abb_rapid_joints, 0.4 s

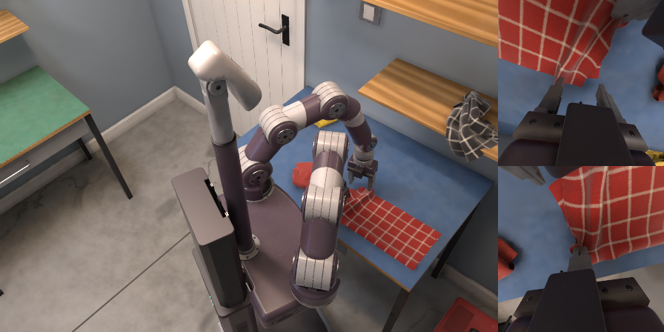R joints -52 42 26 90 -24 23 55, 340 110 788, 14 -8 -99, 33 -94 12, 2. L joints -4 36 32 88 7 24 -150, 465 148 806, 3 -5 -100, -53 84 -6, 64. Torso joints 678. Base. Camera -210 -591 2066, 21 62 -76, 90 -42 -9
T_ROB_R: MoveAbsJ [-51.9,42.1,25.9,89.6,-24.4,23.0,54.8], vmax, fine, tool0;
T_ROB_R: g_MoveTo 2.1;
T_ROB_L: MoveAbsJ [-4.2,35.6,31.5,87.7,7.4,23.6,-150.4], vmax, fine, tool0;
T_ROB_L: g_MoveTo 63.7;
Set_torso [677.9];
Set_base [0.0,0.0,0.0];

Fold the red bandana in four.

T_ROB_R: MoveAbsJ [-51.9,42.2,26.1,89.5,-24.6,22.7,55.0], vmax, fine, tool0;
T_ROB_R: g_MoveTo 0.0;
T_ROB_L: MoveAbsJ [-4.9,35.5,31.8,88.0,6.6,23.2,-149.9], vmax, fine, tool0;
